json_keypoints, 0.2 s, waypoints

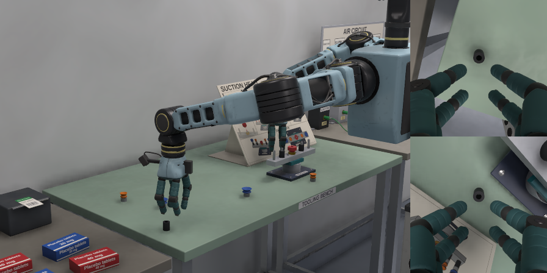R 509 -108 67, 0 -1 -100, -66 75 -1, 27, tips 19 -21 131, 19 22 131, -19 22 131, -19 -21 131. L 351 536 67, 0 0 -100, 39 -92 0, 27, tips 19 22 131, 19 -22 131, -19 -21 131, -19 21 131. Base. Camera -649 1492 602, 66 -71 -25, -73 -68 0
{"right": {"points": [508.6, -107.6, 187.1, 524.1, -125.9, 67.2, 493.5, -90.8, 66.9], "thumb": [18.6, -21.3, 131.2], "index": [18.6, 21.5, 131.3], "middle": [-18.6, 21.5, 131.3], "ring": [-18.6, -21.4, 131.2]}, "left": {"points": [351.2, 535.9, 187.4, 360.8, 514.0, 67.5, 342.2, 557.7, 67.4], "thumb": [18.6, 21.8, 131.4], "index": [18.6, -21.9, 131.3], "middle": [-18.6, -21.1, 130.9], "ring": [-18.6, 20.9, 130.9]}, "base": [0.0, 0.0, 0.000]}

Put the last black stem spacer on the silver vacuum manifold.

{"right": {"points": [508.5, -107.7, 187.1, 524.2, -126.2, 67.2, 493.3, -90.8, 67.0], "index": [18.6, 21.9, 131.3], "middle": [-18.6, 21.9, 131.3], "ring": [-18.6, -21.1, 131.3]}, "left": {"points": [351.8, 536.6, 174.0, 361.3, 514.7, 54.0, 342.8, 558.2, 53.9], "thumb": [18.6, 21.6, 131.3], "index": [18.6, -21.7, 131.3], "middle": [-18.6, -21.0, 130.8], "ring": [-18.6, 21.0, 130.8]}}
